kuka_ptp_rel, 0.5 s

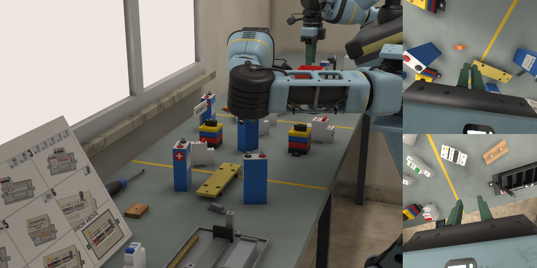R joints 128 80 -82 118 -78 107 -136, 387 -410 1063, 0 1 -100, -8 -100 -1, 33. L joints 117 34 -80 114 -85 100 91, 432 122 1013, 1 1 -100, -18 98 1, 8. Torso joints 420. Base. Camera 23 1484 1470, 36 -87 -34, -93 -38 -2

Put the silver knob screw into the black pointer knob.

L: PTP_REL {A1 0.15, A2 -16.23, A3 -2.03, A4 0.08, A5 -0.75, A6 -2.64, A7 36.65}
L: GRIP(0.1)
